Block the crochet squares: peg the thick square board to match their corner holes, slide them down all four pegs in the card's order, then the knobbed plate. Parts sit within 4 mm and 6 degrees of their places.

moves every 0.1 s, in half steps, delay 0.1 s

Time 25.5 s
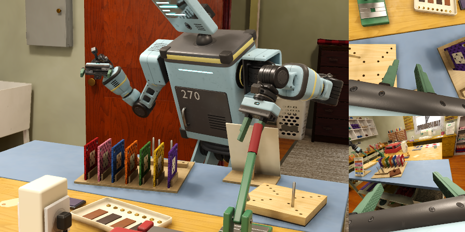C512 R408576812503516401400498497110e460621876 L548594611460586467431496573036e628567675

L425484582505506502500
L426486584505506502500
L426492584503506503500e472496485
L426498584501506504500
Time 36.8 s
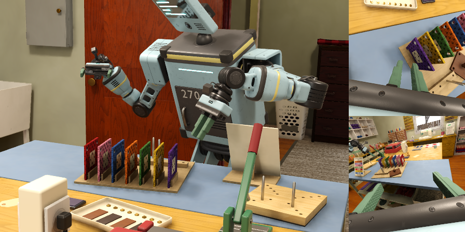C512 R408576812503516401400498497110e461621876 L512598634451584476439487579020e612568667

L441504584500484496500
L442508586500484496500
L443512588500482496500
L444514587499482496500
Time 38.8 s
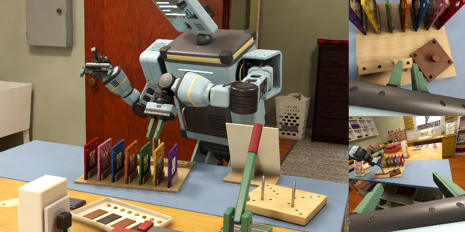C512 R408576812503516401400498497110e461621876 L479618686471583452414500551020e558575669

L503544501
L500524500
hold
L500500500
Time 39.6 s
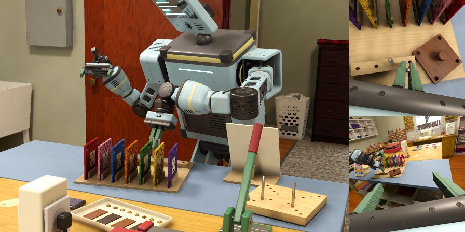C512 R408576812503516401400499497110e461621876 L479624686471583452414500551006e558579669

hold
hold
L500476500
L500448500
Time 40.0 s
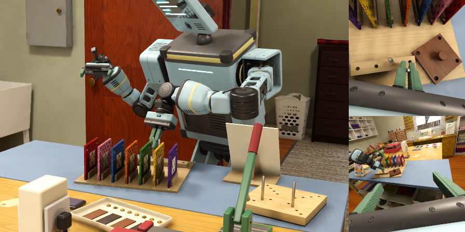C512 R408576812503516401400499497110e461621876 L479622686471583452414500551006e558578669

L498420501
L500406500
L501398497e496436495
L505402491503502501500e509418494
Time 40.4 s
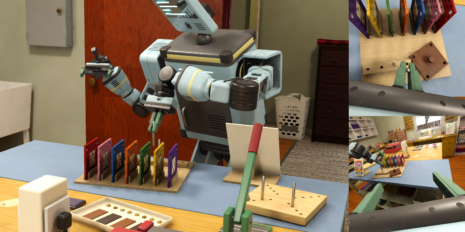C512 R408576812503516401400499497110e461621876 L479603686471583452414500552006e557567668

L526422468508506503500e553436483
L549444444515512505500e598470476
L566466428518516508500
L570476422516518509500
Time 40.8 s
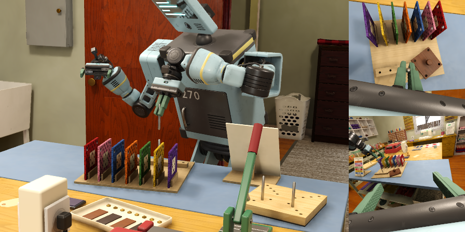C512 R408576812503516401400498497110e461621876 L488589676464586462419492558006e575559664

L569490420514520507500e621528496
L569492419511520506500
L569498419507520506500
L570502416504520505500
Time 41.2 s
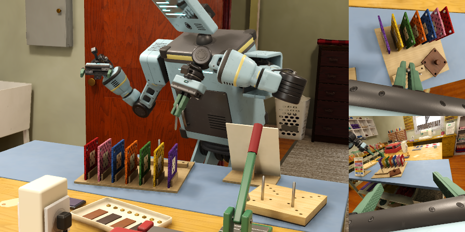C512 R408576812503516401400499497110e461621876 L503588658455586475429483568006e600564664

L572508417501520504500
L570510418500522504500
L572512417498522505500
L573516419497522503500
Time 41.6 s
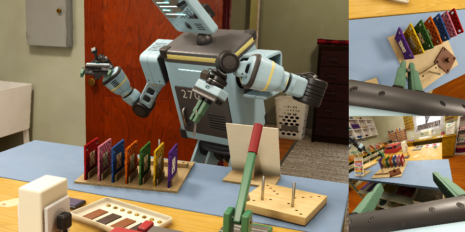C512 R408576812503516401400499497110e461621876 L518590640449585483441480578006e616567669

L574520421495522504500
L574522423493522503500
L577524424492522501500e530500516
L578528426492524501500e519498510
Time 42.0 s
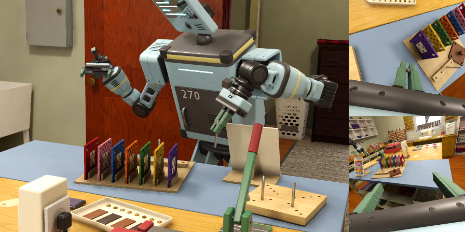C512 R408576812503516401400498497110e461621876 L534594623445583488455483588006e625568673

L579530429489524500500
L583534434489522500500
L588536445487520499500
L592542456486518497500
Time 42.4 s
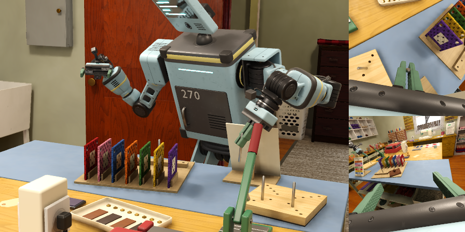C512 R408576812503516401400499497110e461621876 L551601609443582490470490595006e628569675

L595546479485514495500
L592550499487508494500
L568550503
L540548497497502497500
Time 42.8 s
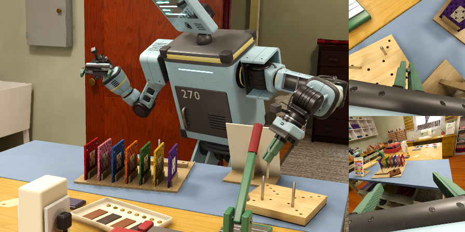C512 R408576812503516401400498497110e461621876 L570611606445582487476500597006e637569681

L516532496
hold
hold
hold
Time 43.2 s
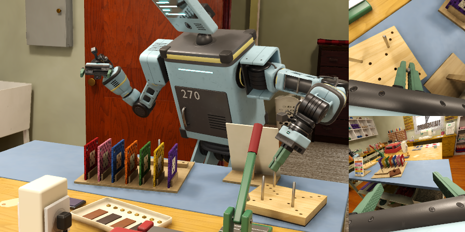C512 R408576812503516401400499497110e461621876 L572615606446583486476500597006e638570681

hold
L500508500501500502500
L502516499
L502518499
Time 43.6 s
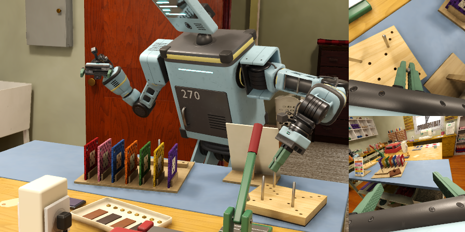C512 R408576812503516401400499497110e461621876 L572617606445583487476500597006e638570682

L500516500
L501518502
L501516502
hold
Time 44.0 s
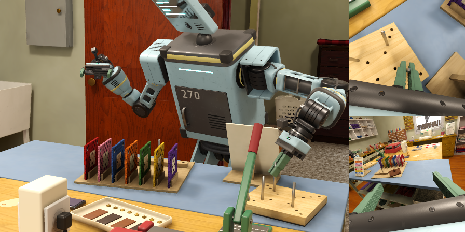C512 R408576812503516401400498497110e461621876 L572620606445582486476500597006e638571682

L500510500
hold
hold
L500518500
L500526500
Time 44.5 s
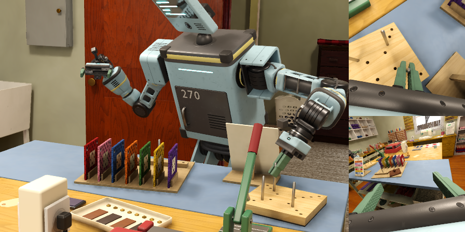C512 R408576812503516401400499497110e461621876 L572620606445582486476500597006e638571682

L500534500
L500538500
L498540501
L498538501
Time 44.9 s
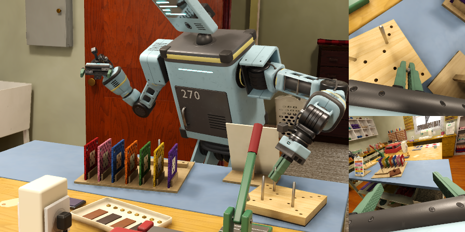C512 R408576813503516401400499497110e461621876 L572624606444582486476500597006e637572682

hold
hold
hold
L500518500
L500508500504500499526
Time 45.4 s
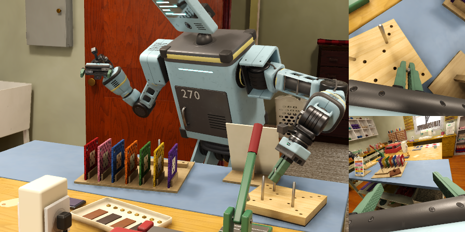C512 R408576813503516401400499497110e461621876 L572624606444582485476501597006e637572682

L500504500
hold
hold
hold
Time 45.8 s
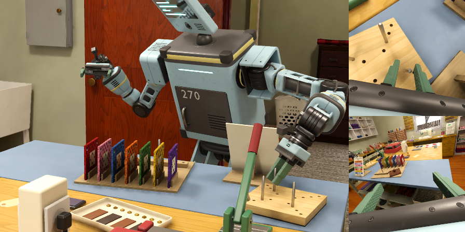C512 R408576812503516401400498497110e461621876 L572625606445582487476499597032e637572681

hold
hold
L499476498
L497448497
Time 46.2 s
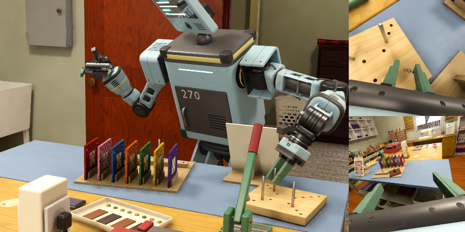C512 R408576812503516401400498497110e461621876 L572623606445582487476499597032e637572681

L488422496
L474412500504502500497
L440424507510504503500e465492473
L411446514515504505500e452496466
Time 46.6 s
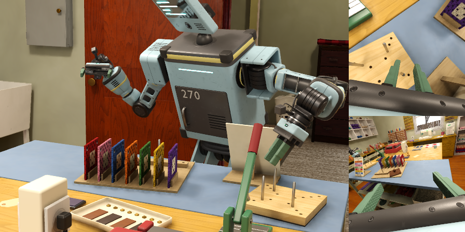C512 R408576812503516401400498497110e461621876 L566606606444582490477496597029e634569679

L396458520515504505500
L396462525515502505500
L397466533515500505500
L401470542512498504500
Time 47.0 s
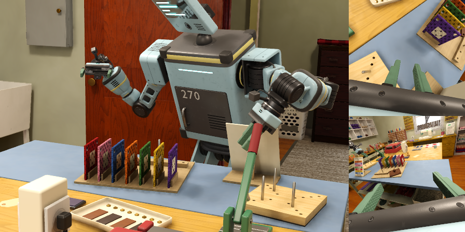C512 R408576812503516401400498497110e460621876 L544598612441581501479484597029e622569672

L406474551510496503500
L409480558509494501500
L413488567506490500500
L420494573502488499500e487494494
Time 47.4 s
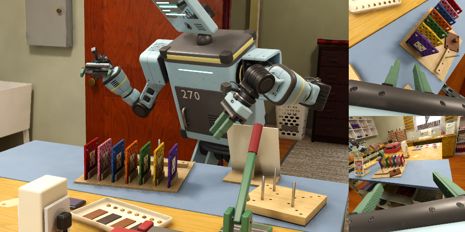C512 R408576812503516401400498497110e460621876 L524593624440580503475478594029e615570669

L428500579499486498500
L434504583497486497500
L436512586496486495500
L440516587494486496500
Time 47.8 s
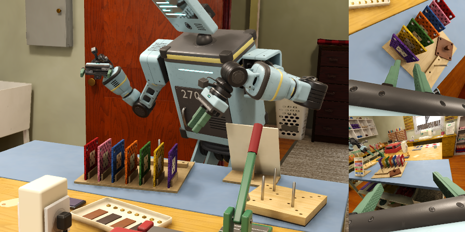C512 R408576812503516401400498497110e460621876 L509594642442582495465481592029e612569667

L445522589491486495500
L447526588490486496500
L446528586490488496500
L444532587488490496500e430506487
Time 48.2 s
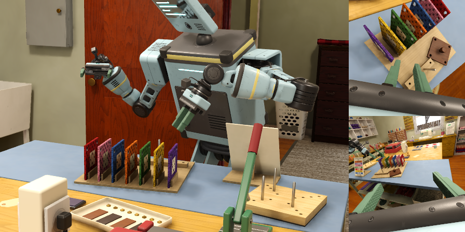C512 R408576812503516401400498497110e461621876 L498600661446583484456488589029e602571665

L444536585488492496500e420508489
L445534578488494496500e411512493
L454530564488494496500
L465522546490496497500
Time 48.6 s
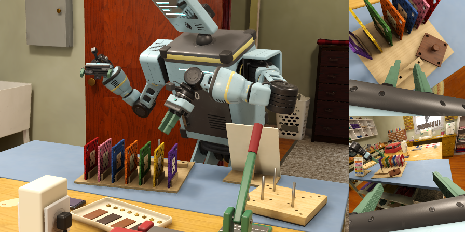C512 R408576812503516401400499497110e461621876 L487607678450582473451498587029e585573663

L483512526
hold
L500500500
hold
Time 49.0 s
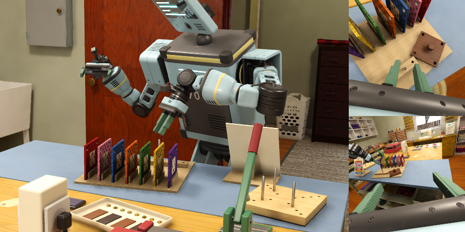C512 R408576812503516401400498497110e460621876 L484608681450582472450500587029e580574664

L499504498500500500497
L497518497
L494536496
L495548498
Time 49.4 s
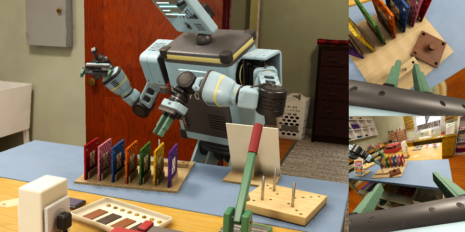C512 R408576812503516401400498497110e460621876 L484612681450582472450500587026e580576664

L497554499
L500550500
L500542500
L500524500e503506501
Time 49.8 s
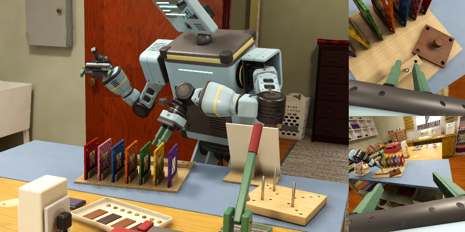C512 R408576812503516401400499497110e460621876 L483622680450582472450500587026e581582665

hold
hold
L501500502500500500474
hold
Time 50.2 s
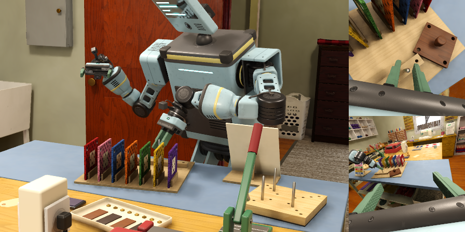C512 R408576812503516401400499497110e460621876 L483623681450582471450500587018e581582665

hold
hold
hold
hold
L500476500
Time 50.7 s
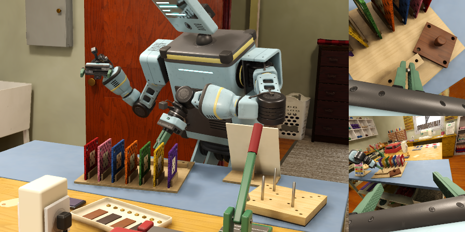C512 R408576812503516401400499497110e460621876 L483623681450582471450500587007e581582665

L501450497
L506426487502500499500
L514418475504500500500
L527428450509502501500
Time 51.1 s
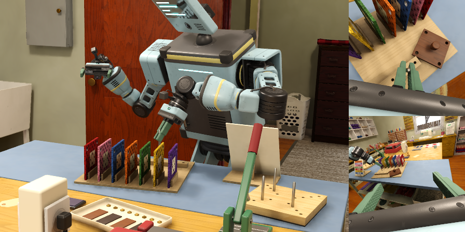C512 R408576812503516401400499497110e460621876 L485610678450582473450499587007e582575664

L544448426513502501500e570466498
L552460414513500501500e574472502
L556464413512500502500e569480507
L558468414511500500500
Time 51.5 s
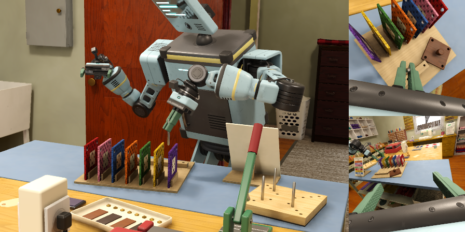C512 R408576812503516401400498497110e460621876 L495600661449584481451490587007e598569664

L561474415509500501500
L565478416504498500500
L570484416503498501500
L573488419
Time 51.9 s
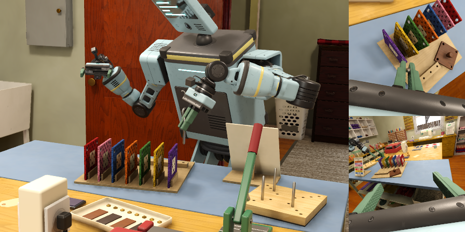C512 R408576812503516401400499497110e460622876 L508595643449584484451486586007e610568667

L576492420500498500500
L577496424497496499500
L580500425496496500500e544492519
L585504427494496500500e545492521
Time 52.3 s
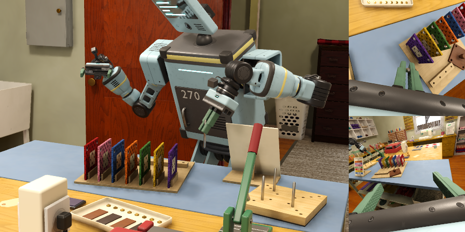C512 R408576812503516401400498497110e460621876 L525594626449584482449487585007e619567670

L588508430494496500500e543496521
L590514434494494500500
L589514438494494500500
L593518443493494499500
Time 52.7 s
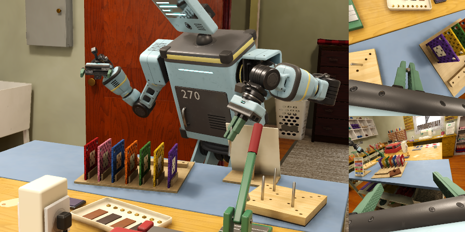C512 R408576812503516401400499497110e461621876 L544596612449583476446491584007e628567675

L597522446493494499500
L597526452493494499500
L599528458493492499500
L601530466495492498500
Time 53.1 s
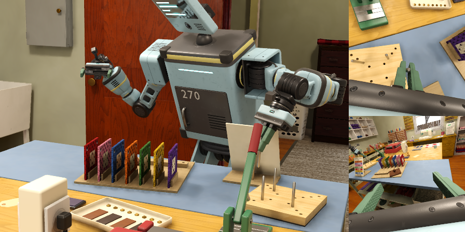C512 R408576812503516401400499497110e461621876 L565601601451582470442496581007e636567680

L602532470495492498500
L599538473497492497500
L592544478497492497500
L568548481497494497500
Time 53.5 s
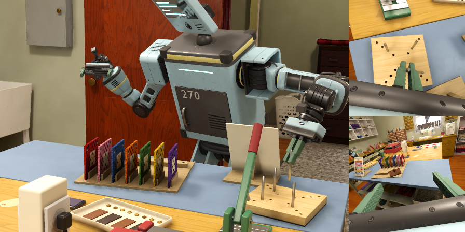C512 R408576812503516401400499497110e461621876 L586609595455582464437499578007e642566685

L542544485
L519528493
hold
hold
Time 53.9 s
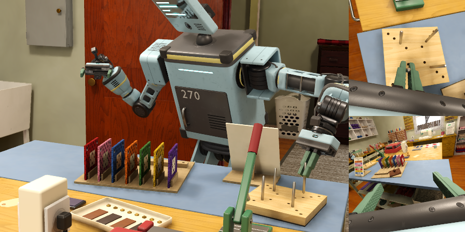C512 R408576812503516401400499497110e460621876 L592616593456582463436500577007e642567685

hold
hold
L500506500501500502500
L500514500
L500518500
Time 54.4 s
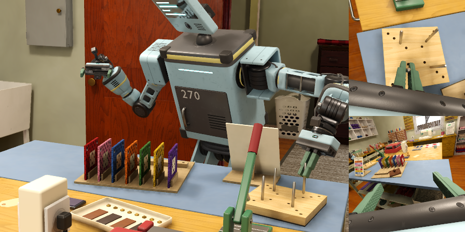C512 R408576812503516401400499497110e460621876 L592617593455582463436500577007e642567685

L500518500
L500516500
L500514500
hold
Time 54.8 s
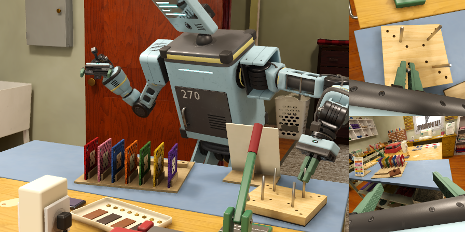C512 R408576812503516401400498497110e460621876 L592620593455581463436500577007e642568685

L500510500500500500500
hold
hold
L498518501
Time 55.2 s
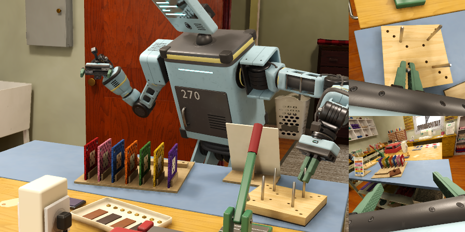C512 R408576812503516401400499497110e461621876 L592620593455581463436500577007e642568685

L498528501
L498534501
L498540501
L497544499
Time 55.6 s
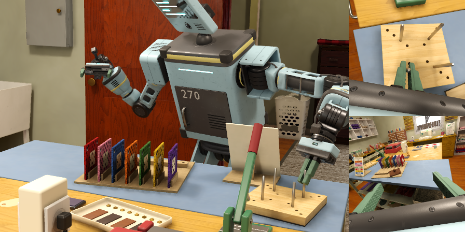C512 R408576813503516401400499497110e461621876 L592622593455581462436500577007e642569685

L497542499
L497534499
hold
hold
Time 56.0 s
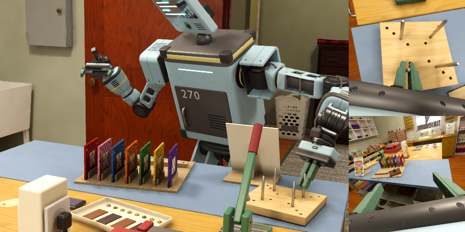C512 R408576813503516401400499497110e461621876 L592624593455580462436500577007e642569685

L498518501
L498506501504502499525
L498504501
hold
hold
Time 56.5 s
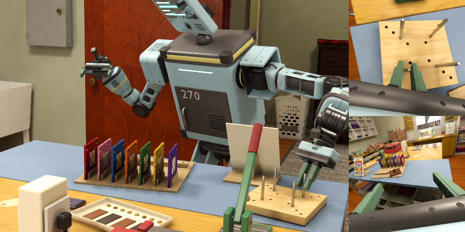C512 R408576812503516401400499497110e460621876 L591625592455581464436499577031e641569685

hold
hold
hold
L502478499
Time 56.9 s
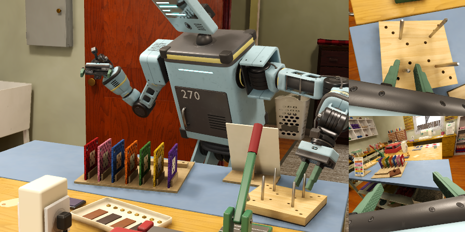C512 R408576812503516401400498497110e460621876 L591625593455581464436499577032e641569685

L501450502
L491424506
L476416510503498501500
L442438512508498503500
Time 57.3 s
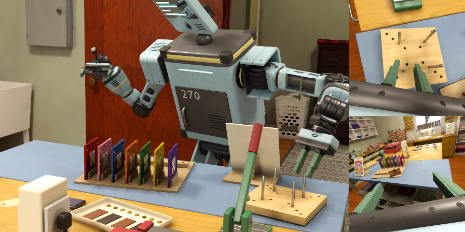C512 R408576812503516401400498497110e460621876 L589610594455581464436498577032e642566686

L409470520513500506500e472500474
L393490524515500505500e464502469
L392488526512498504500
L395490534512496504500
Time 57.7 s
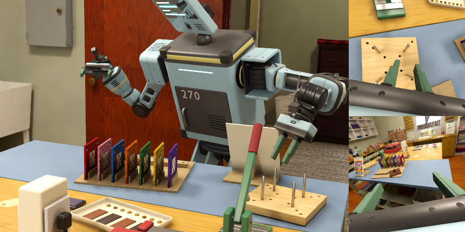C512 R408576812503516401400498497110e460621876 L569605599452583471436489576032e636567680

L396490537510492503500
L400490540509490501500
L401490544507490501500
L405492547504488500500
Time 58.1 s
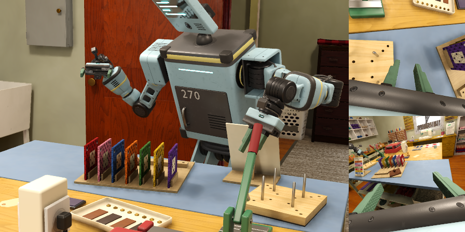C512 R408576812503516401400499497110e461621876 L547603608453584474431483571032e628568675

L404492551504486499500e458498476
L408492554503484497500e454496476
L410492556501484497500e449496475
L412494559499482496500
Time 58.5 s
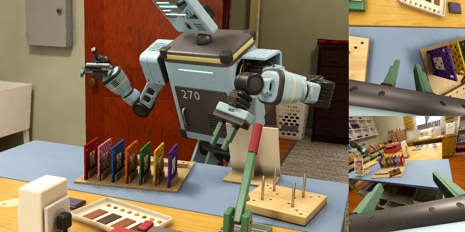C512 R408576812503516401400498497110e460621876 L527601619457585471424483562032e618568670

L414498560498482494500
L415496562496480495500
L416500564494480496500
L418500565492480497500
